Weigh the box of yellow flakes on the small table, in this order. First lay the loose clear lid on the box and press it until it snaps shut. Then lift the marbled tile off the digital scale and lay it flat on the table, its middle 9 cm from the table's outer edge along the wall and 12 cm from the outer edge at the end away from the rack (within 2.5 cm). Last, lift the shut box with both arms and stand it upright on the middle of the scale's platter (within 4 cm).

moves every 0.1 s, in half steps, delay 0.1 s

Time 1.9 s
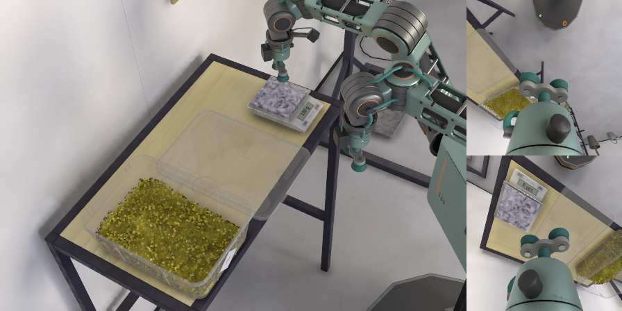C550 R511805573501600500524500403040e575738532 L548778474500600499524499403040e616735438

hold
R499504498500504500500
R496510495500512500500
R490524489500524500500
R486538483500536500500
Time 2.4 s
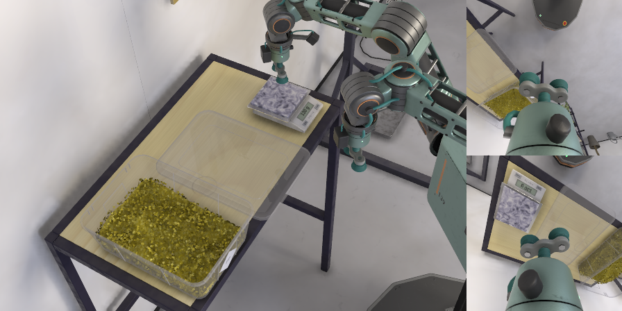C550 R511807572501600500517500402040e575739532 L548778474500600499524499403040e616735438

R484546478500546500500
R482548476500550500500
R482550476500550500500
R482550476501550502500
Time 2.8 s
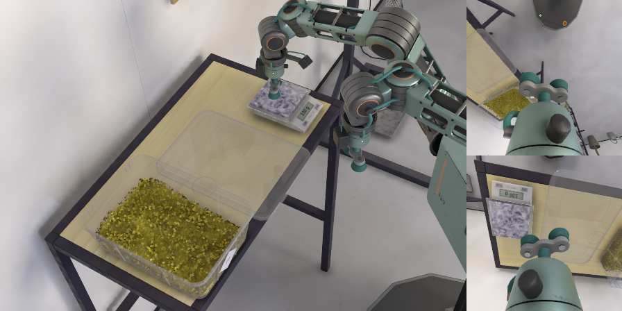C550 R507817567501600500482500402040e572740530 L548778474500600499524499403040e616735438

R482550476501552502500
R482550476500554500500
R481552475498554501500
R481552475499552503500
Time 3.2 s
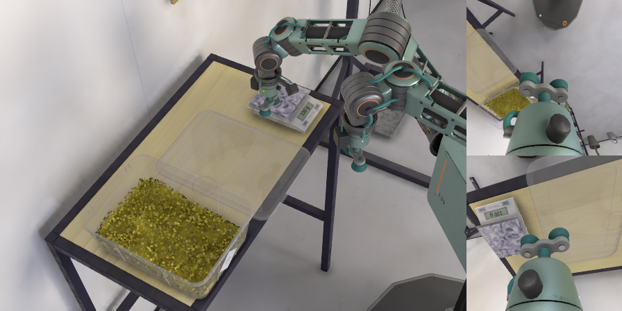C550 R503829562501600500445501417040e567743530 L548778474500600499524499403040e616735438

R482552476500550500500
R482550476500550500500e473518496
R482548476501550502500
R484546478501548502500
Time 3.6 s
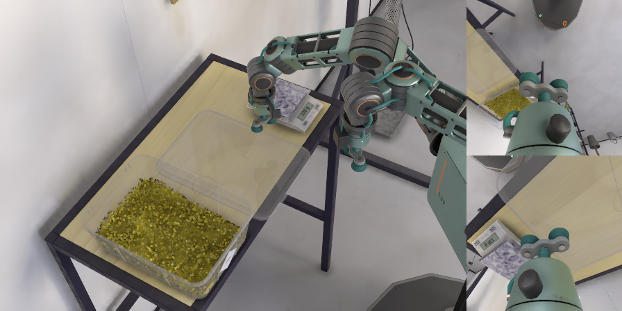C550 R498842556500600500414500448040e560747530 L548778474500600499524499403040e616735438

R488536483500538500500
R492524488500526500500
R496512495500514500500
R499504498
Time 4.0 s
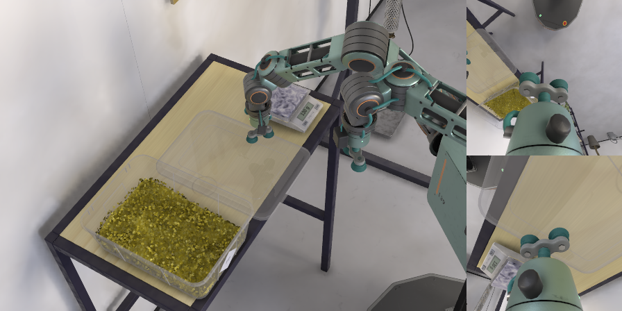C550 R496848553501600500405501468040e557750531 L548778474500600499524499403040e616735438

hold
hold
R500500500501500502460
R500512500
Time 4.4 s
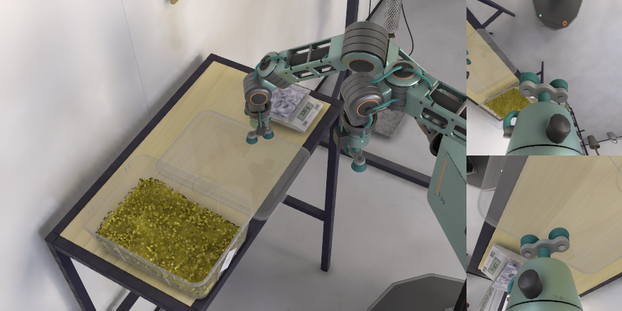C550 R496848553500600500405500468040e557750531 L548778474500600499524499403040e616735438

R500528500
R501548502
R501560502
R500552500
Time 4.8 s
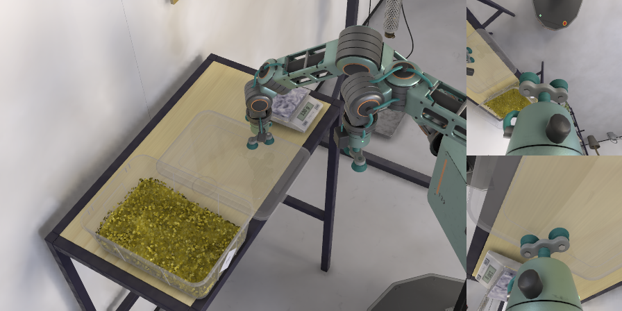C550 R496856553500600501405500468000e554752531 L548778474500600499524499403040e616735438

R500538500
R502524499
R502514499
hold
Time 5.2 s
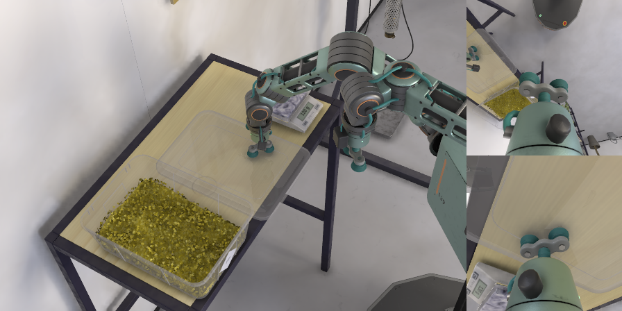C550 R496863553500600500405500468000e550756531 L548778474500600499524499403040e616735438

hold
hold
R500502500
R500490500
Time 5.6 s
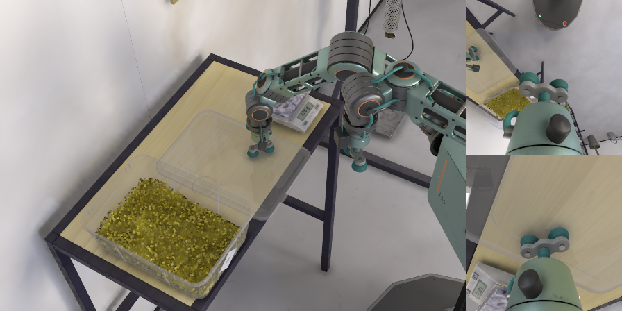C550 R496863553500600500405500468000e550756531 L548778474500600500524499403040e616735438

R503466501
R503438503
R503410503498500501500e542462501
R503392503
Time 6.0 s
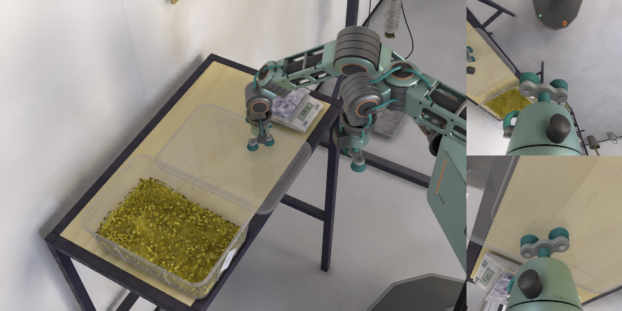C550 R496854554500600500405500468000e554753531 L548778474500600499524499403040e616735438

R501390502
R496398493
R482418470
R466444446
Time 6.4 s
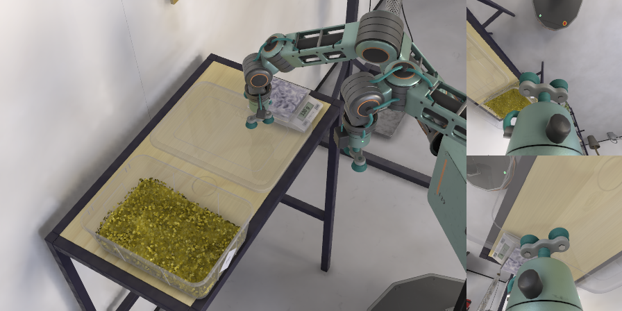C550 R495829551500600500405500468000e566743532 L548778475500600499524499403040e616735438

R450468424
R443486409
R441498404
R439504402
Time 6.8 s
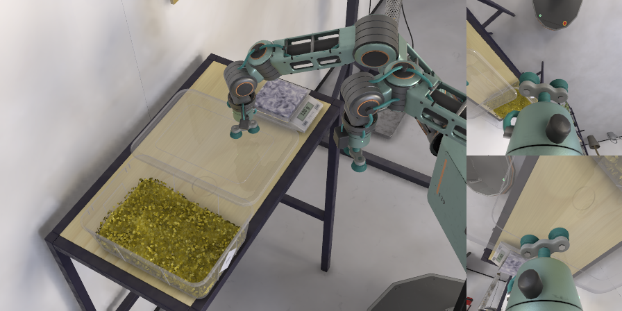C550 R485824535500600500405501468000e563746531 L548778474500600499524499403040e616735438

R438506400
R439508398
R437508398501498502500
R437508398
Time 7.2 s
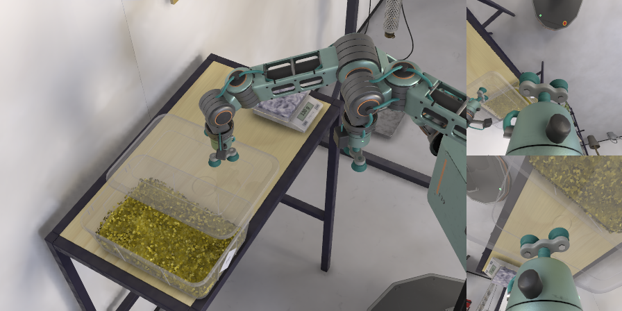C550 R471825513501600500405501468000e552755527 L548778474500600499524499403040e616735438

R441508404
R449508416
R463506438
R476504459
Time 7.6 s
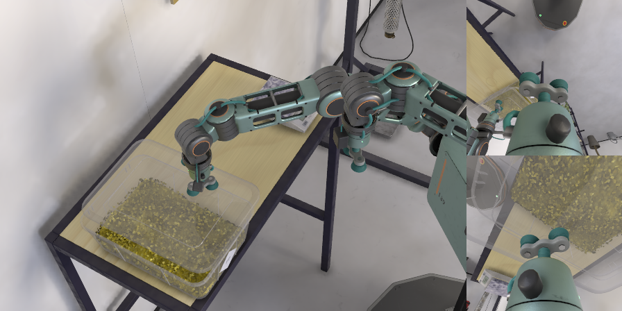C550 R459827493501600501405501468000e539772520 L548778474500600499524499403040e616735438

R489500480
R496500495
hold
hold
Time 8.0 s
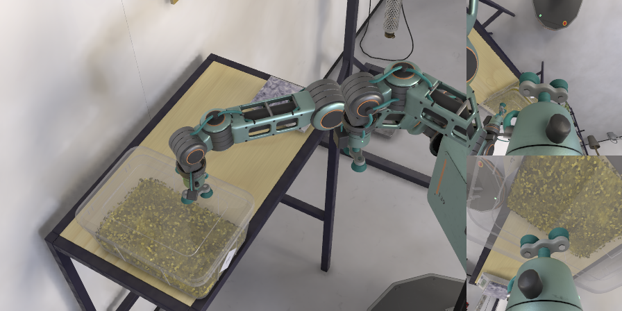C550 R457827489500600500405500468000e536780518 L548778474500600499524499403040e616735438

R494504500501500497500
R492510501502502493500
R494518500
R498520501
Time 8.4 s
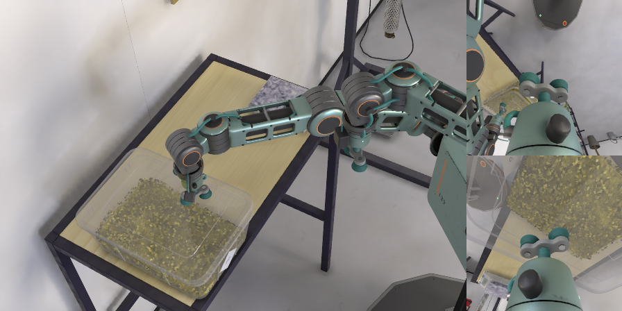C550 R456829489503600501405504469000e533785517 L548778474500600499524499403040e616735438

R500512500
R502504499
R509502501
R514502504
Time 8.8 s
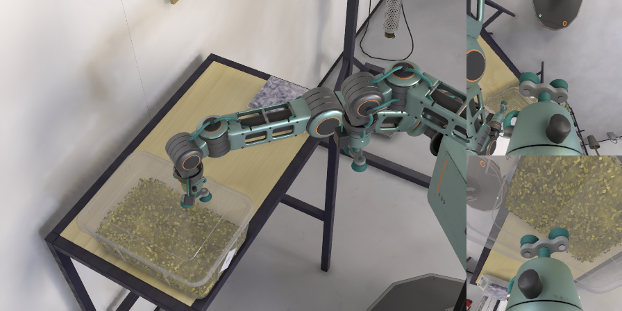C550 R457831490503600501405503469000e534784517 L548778474500600499524499403040e616735438

R511506503
R505512503498500501500
R503516501
R501518502
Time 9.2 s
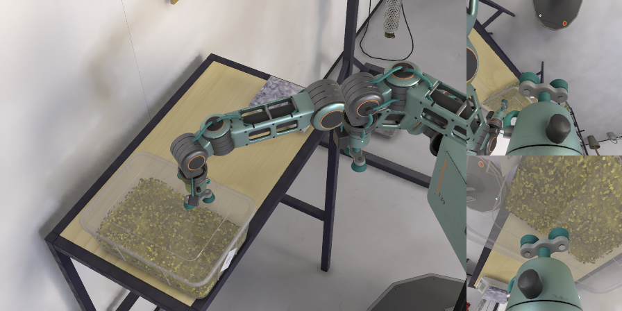C550 R458833490501600500405501469000e536780518 L548778474500600500524499403040e616735438

R501524502503500495500
R498532501503500491500
R498542501504500488500
R496552501504500486500
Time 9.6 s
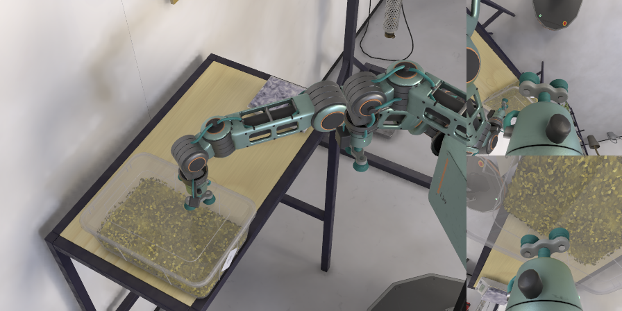C550 R458834490502600501405502469000e535781517 L549777474500600499524500403040e616735438

R496554501
R496550501
R496538501501500496500
R496522501500500500500
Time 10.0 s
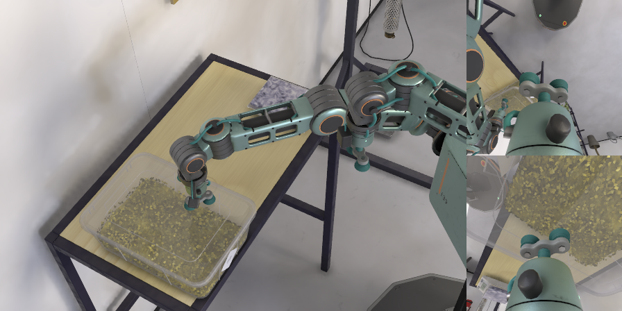C550 R458835490504600501405504469000e533785517 L549778474500600500524500403040e616735438

R496508501497500505500
R496494501497500509500
R496492501
R496492501497500505500
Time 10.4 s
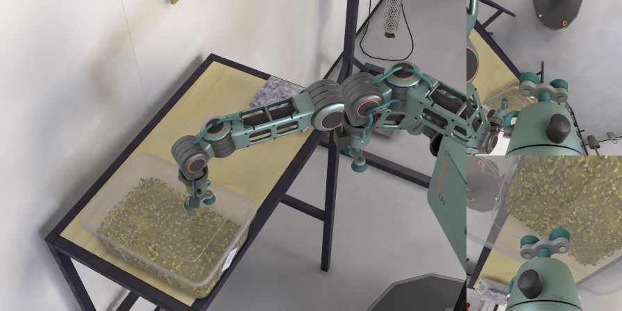C550 R458835490501600500405501468000e536779517 L548778474500600500524499403040e616735438

hold
hold
R500494500497500505530
hold
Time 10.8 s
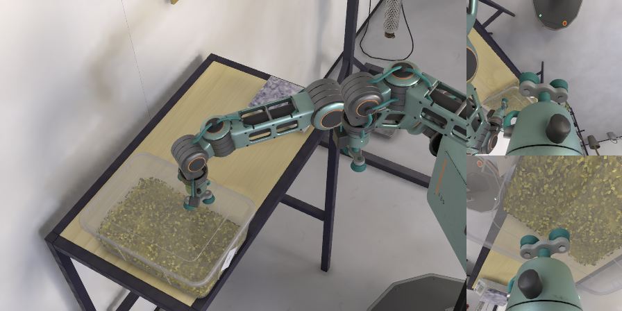C550 R458835490501600500405501468000e536779517 L548778474500600499524499403040e616735438

R499492498499500503500
R502486499
R505476509498502501500
R511462520500506500500
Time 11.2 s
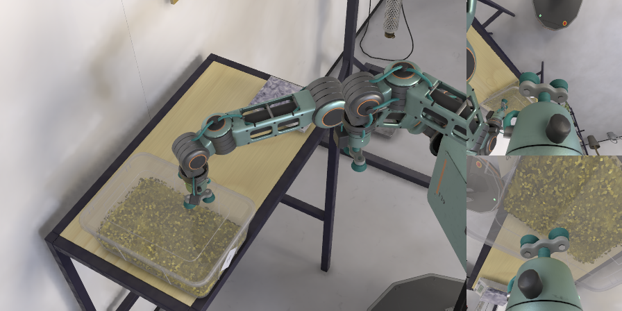C550 R458831491500600499405500469040e537777518 L548778474500600499524499403040e616735438

R525462544500512500500
R538468572500516500500
R551476593500520500500
R558484605500524500500e557426538
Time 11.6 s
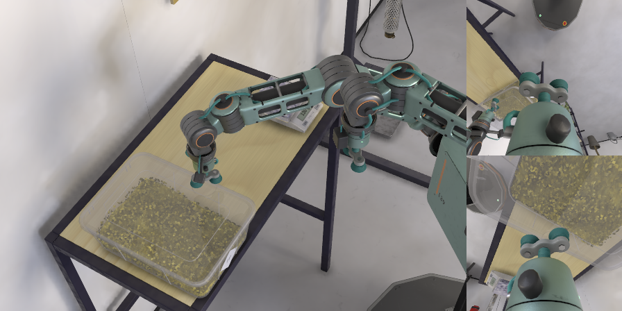C550 R466824505499600499402499480040e546761525 L548778474500600500524499403040e616735438

R556488608500526500500e555436534
R556490606499526498500e551446534
R555494604499524498500
R554502602502524499500
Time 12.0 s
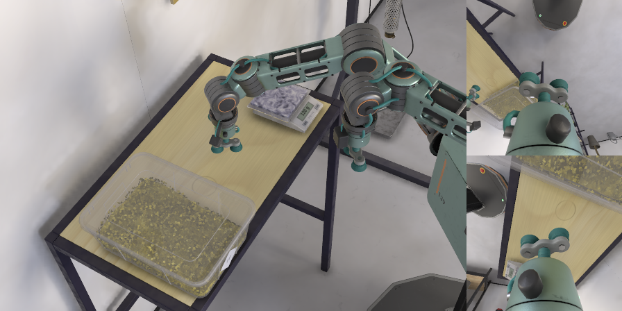C550 R477822526499600499400499497040e555751531 L548778474500600499524499403040e616735438

R554512602502524499500
R554520602501524497500
R555526604501524497500
R556530606502526499500
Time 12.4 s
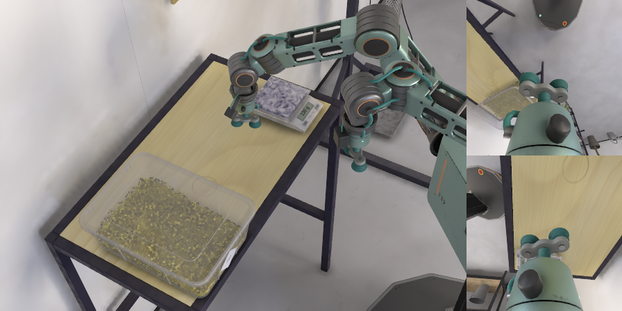C550 R489825548499600499401500516040e564744538 L548778474500600500524499403040e616735438

R555528604502526499500
R554526602499524498500
R554528600499524498500
R554528600502524499500e506500530
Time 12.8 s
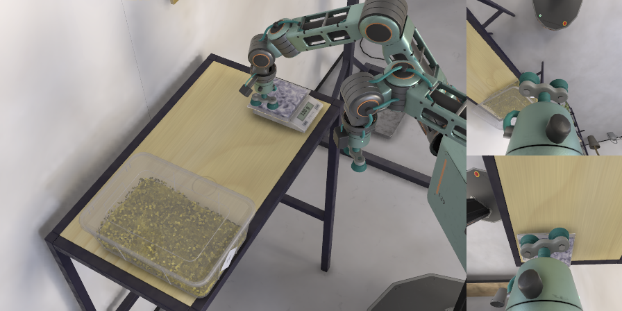C550 R502832572500600499406500535040e569741546 L548778474500600500524500403040e616735438

R553528598502522499500
R548524589502520499500
R536518566502516499500
R522510541502510499500
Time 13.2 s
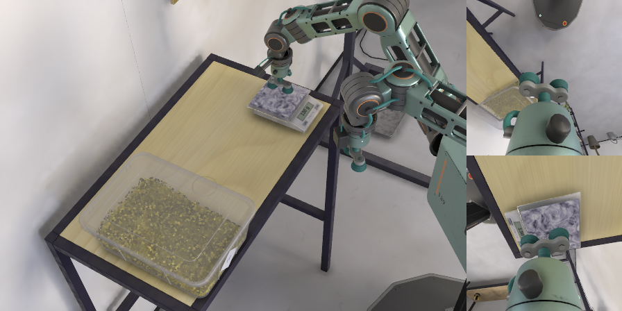C550 R513837592500600499413500550040e570742554 L548778475500600499524499403040e616735438

R510504518
hold
R499500498
hold
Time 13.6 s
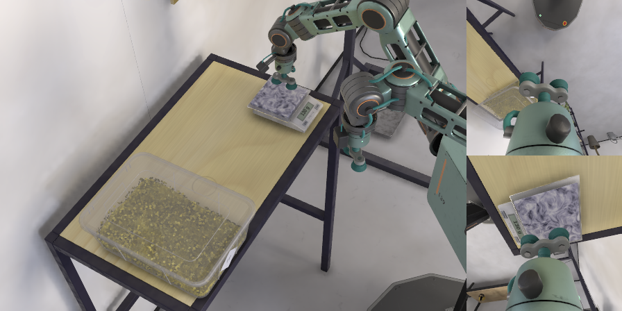C550 R515838596500600500415500552040e570742557 L548778474500600499524499403040e616735438

R500502500500502500460
R500512500
R500526500
R500542500
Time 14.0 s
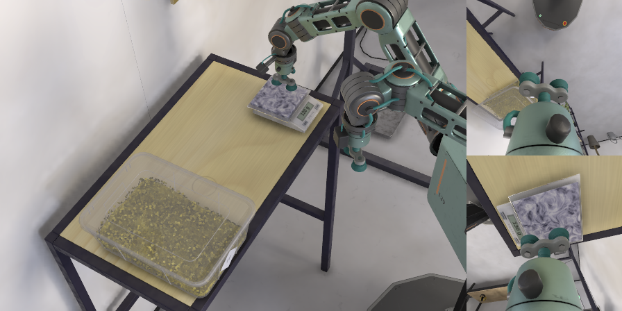C550 R515841596500600500415500553000e569743557 L548778474500600499524499403040e616735438

R498554501
R498550501
R501540502
R502526499
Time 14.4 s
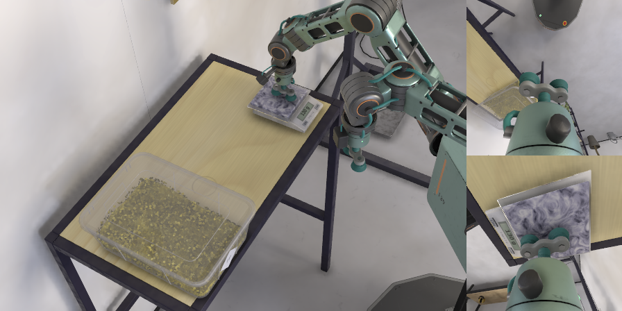C550 R514852596500600500415500553000e564747560 L548778475500600499524499403040e616735438

R502514499
hold
R500508500
hold
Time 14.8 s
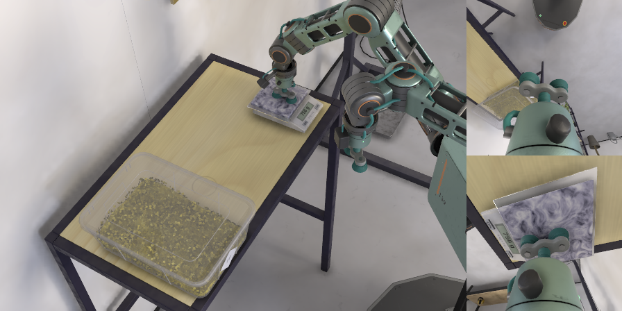C550 R515853596499600500415499553000e563747561 L548778474500600500524500403040e616735438

hold
R500492500
R500478500
R498466501
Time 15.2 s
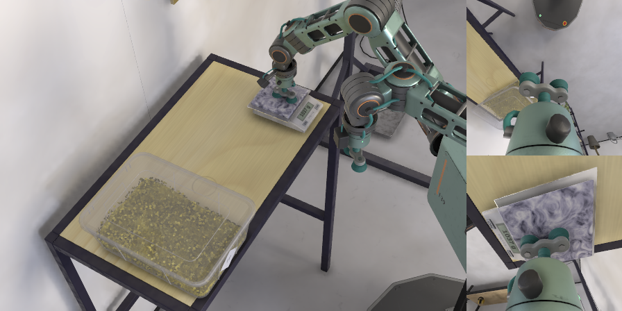C550 R515852596500600500415500553000e563747560 L548778474500600499524499403040e616735438

R500464500
R502476499
hold
hold
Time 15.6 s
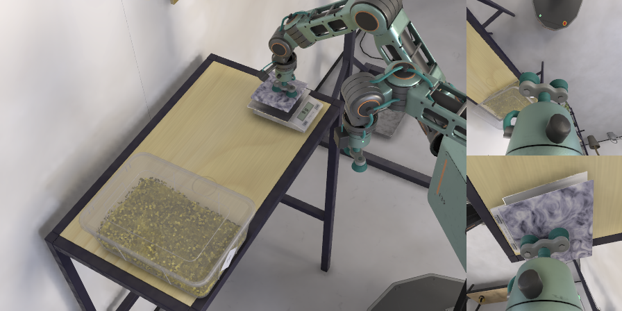C550 R515846596500600500415500553000e567745559 L548778474500600500524500403040e616735438

hold
hold
hold
R487500506
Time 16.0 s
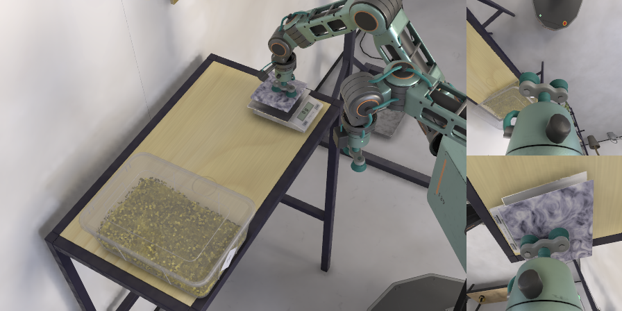C550 R515846596500600500415500553000e567745559 L548778474500600499524499403040e616735438

R470502516
R447502530
R427504541500498500500
R417504548
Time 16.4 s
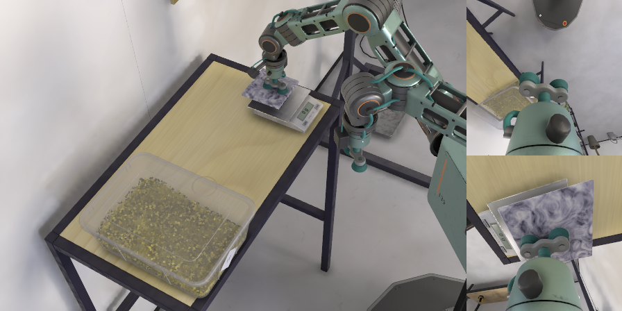C550 R506847601500600500415500553000e563748562 L548778474500600500524500403040e616735438

R413504549
R412504548
R414508547
R420518545
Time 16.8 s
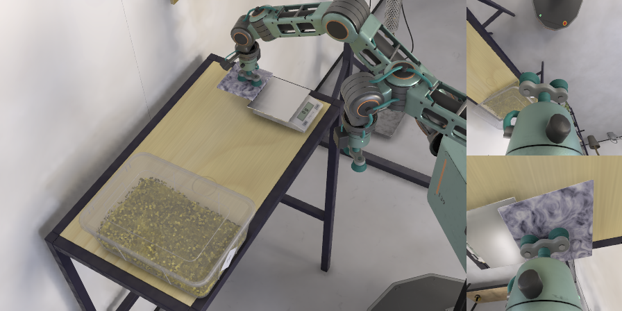C550 R487848612501600500415501552000e552761572 L548778474500600500524500403040e616735438

R425528541
R431534535
R441538532501498502500
R450538527
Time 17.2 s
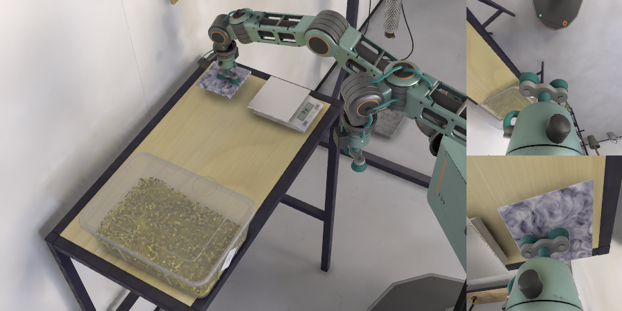C550 R471854620501600499415501552000e542780581 L548778474500600499524499403040e616735438

R461536521
R475530513
R487524506
R496516501
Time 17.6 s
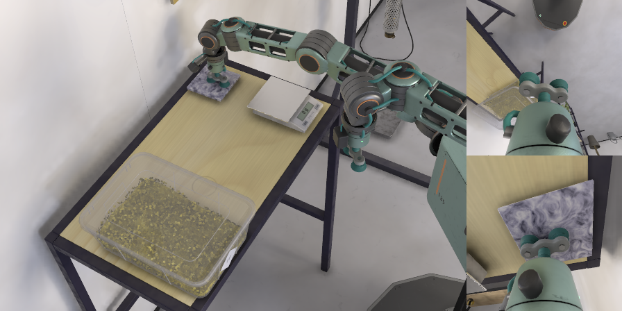C550 R464862624500600499414500552000e537800585 L548778475500600499524499403040e616735438

R500508500
R500504500
hold
hold
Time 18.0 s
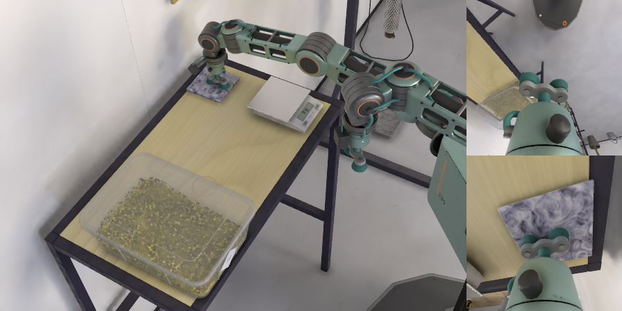C550 R464863625499600500414499552000e537802586 L548778474500600500524500403040e616735438

R500504500501500497530 L493506498506494498500
R500502500 L483514493514488498500
R503494497 L470526485524480496500
R504480494 L459536478534472495500
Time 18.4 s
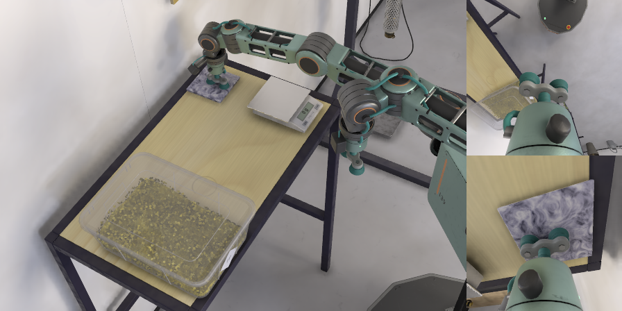C550 R464863625500600500414500552040e536802585 L546780474501600507531506405040e613735433

R506458487496500501500 L455542473541468495500
R508446474491500505500 L454542469542466495500
R502450453482500510500 L457540470542464495500
R492462435472500518500 L456540474541464495500
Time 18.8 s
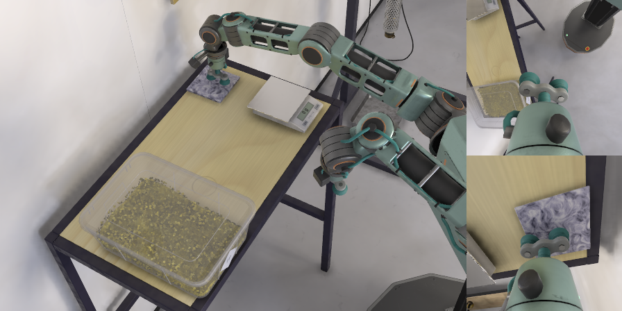C550 R465854620497600495414500552040e539793585 L535790468500593536553531421040e595745405

R482474420463500523500 L454542475540464493500
R476480409457500524500 L452544476542466493500
R473480404456500525500 L454544475542466495500
R472480402454500526500 L453544473542464495500
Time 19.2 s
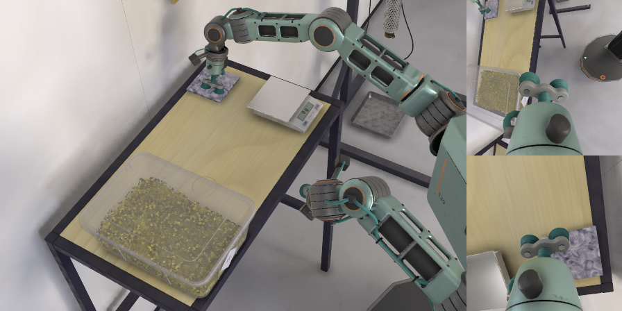C550 R461848602480593468414500552040e545784588 L525799463491578562573547451040e584764380

R473480399452500528500 L453544473542464495500
R473480399452500528500e518522536 L454544475541466495500
R474482401452500528500e510532530 L454542475541466497500
R473484404452500528500 L454544475541466495500
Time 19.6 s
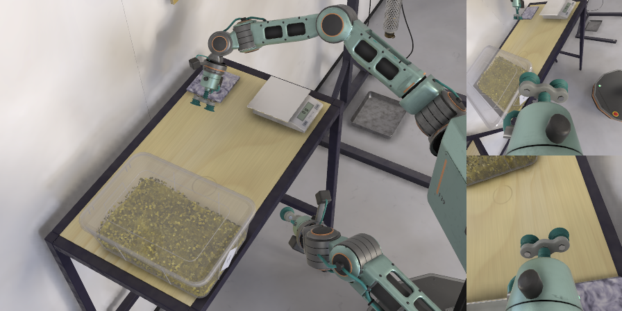C550 R454844580463571439414500552040e550785596 L515809457475556579584554489040e582786364

R473482404452500528500 L453546473542466495500
R475482403454500528500 L454546475542464495500
R475480403454500528500 L454546475541464495500
R473482406454500528500 L454544475541466497500
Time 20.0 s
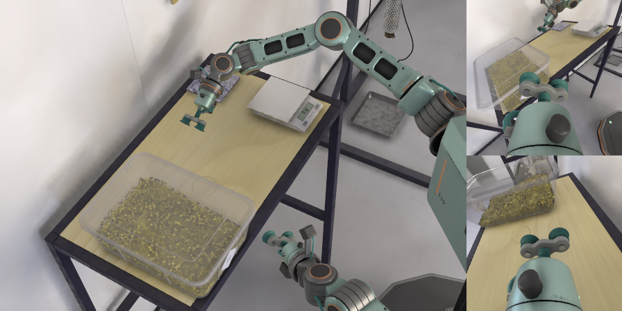C550 R448839558452538421414500551040e550796601 L504819452454531583584547528040e583806355

R475486409456502525500 L454544475543466496500
R474492414459502524500 L454546475542464495500
R474504426470500518500 L454546475541464495500
R477518442480500511500 L454546475541466495500
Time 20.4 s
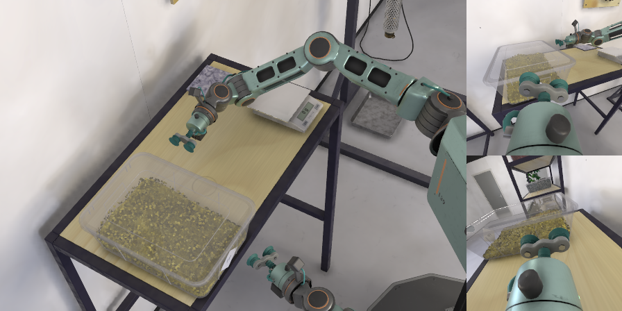C550 R442837536448501414414500552040e540813594 L492830446431506572571526565040e584828353

R483520461 L455544479541466495500
R491516480 L456544483537468496500e489580531
R498508492 L458542493527476498500
R499502498 L461536502516484499500
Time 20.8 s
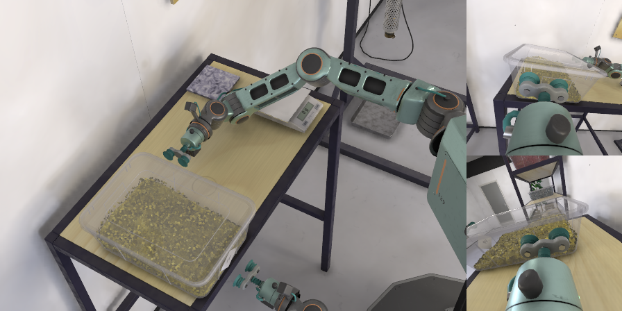C550 R439840531448497415415500552040e537817590 L484838442418493557556505582040e583841357

L470528510508492499500
L480518511
L492508507
hold
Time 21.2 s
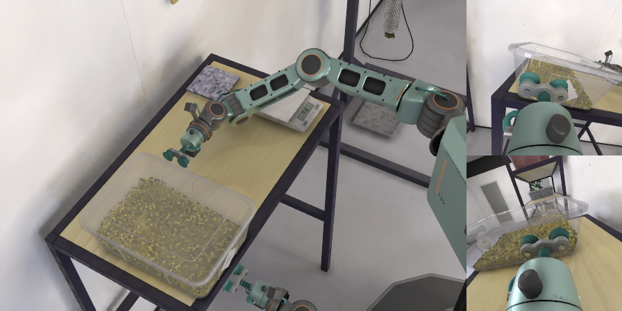C550 R439840531448496415415500552040e537818589 L477844444415490552552500585040e580847363

hold
hold
R496502495500500500460 L493498504500500500460
R491506486 L487496511
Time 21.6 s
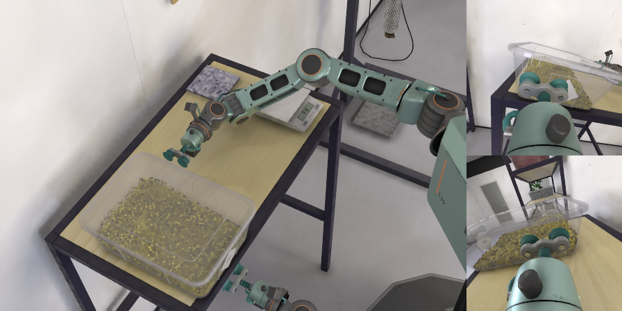C550 R439840531448496415415500552040e537818589 L477844444415490552552500585040e579848363

R486510477 L480494517
R482512472 L475494521
R483508474 L475496519
R486504477 L478496516
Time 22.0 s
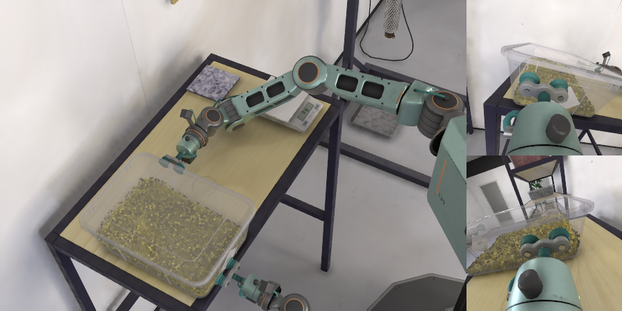C550 R435842525448497415415500552000e534821583 L472842448415490552552500585000e574847368

R489500480 L483496514
R493498484 L486496509
R495498491 L491498505
R498496494
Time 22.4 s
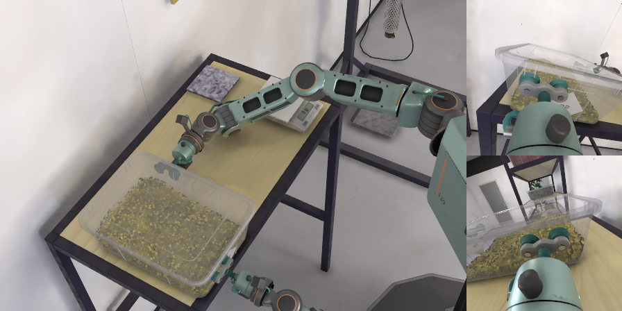C550 R433843522448496415415500552000e532823581 L469842450415490552553500585000e572847371

hold
hold
R503492495 L499494503
R503486495 L499488503
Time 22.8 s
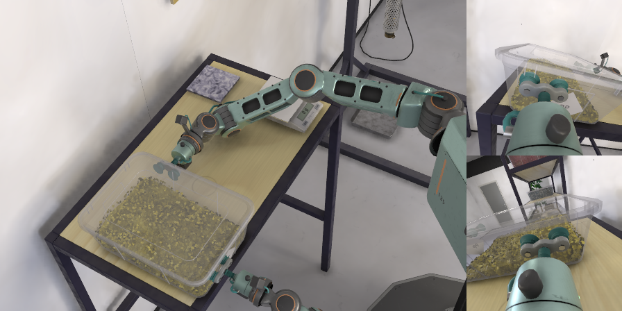C550 R433843522448496415415500552000e532823580 L469842450415490552553500585000e572846371

R501476497 L501478504
R502468499 L503470503
R504464499 L503466501
R504464499499500504500 L502468499
